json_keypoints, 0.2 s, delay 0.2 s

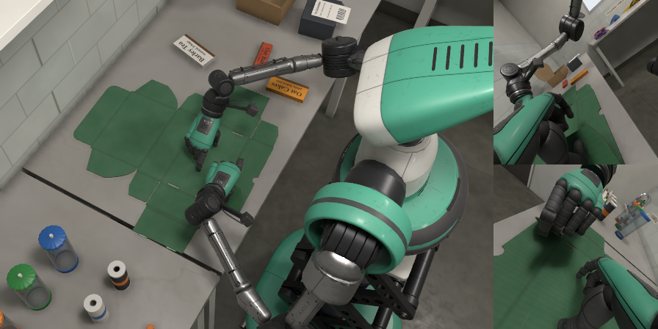R 467 -2 17, 0 -2 -100, -1 100 -2, 52, tips 15 1 124, 15 93 125, 6 43 74, -10 40 66, -21 39 60. L 358 53 47, 5 -37 -93, -9 92 -38, 25, tips 16 -19 106, 16 -75 108, 6 -43 74, -10 -40 66, -22 -39 60. Base. Camera 70 706 1321, 19 -48 -85, -89 -46 6
{"right": {"points": [467.5, 0.2, 137.2, 467.4, -37.7, 17.8, 466.9, 34.2, 16.6], "thumb": [15.2, 1.1, 124.2], "index": [15.0, 92.7, 125.3], "middle": [6.1, 43.3, 74.4], "ring": [-9.7, 39.7, 66.2], "little": [-21.3, 39.3, 59.7]}, "left": {"points": [351.5, 97.8, 157.8, 355.5, 73.9, 38.2, 359.7, 32.4, 55.1], "thumb": [15.9, -19.0, 105.9], "index": [16.3, -74.6, 107.6], "middle": [6.1, -43.5, 74.2], "ring": [-10.0, -40.0, 66.4], "little": [-21.6, -39.3, 59.7]}, "base": [0.0, 0.0, 0.000]}

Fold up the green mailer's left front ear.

{"right": {"points": [466.8, 2.6, 129.9, 466.2, -39.0, 11.5, 465.5, 34.2, 8.5], "thumb": [15.4, 0.8, 124.8], "index": [16.1, 94.8, 125.3], "middle": [6.1, 43.2, 74.9], "little": [-21.0, 39.0, 60.3]}, "left": {"points": [353.1, 72.1, 144.1, 356.4, 57.6, 22.9, 360.5, 15.2, 36.4], "thumb": [17.9, -19.0, 105.9], "index": [15.6, -74.5, 107.6], "middle": [6.1, -44.2, 74.3], "ring": [-10.0, -40.1, 66.9], "little": [-21.2, -39.2, 59.0]}, "base": [0.0, -0.1, -0.001]}
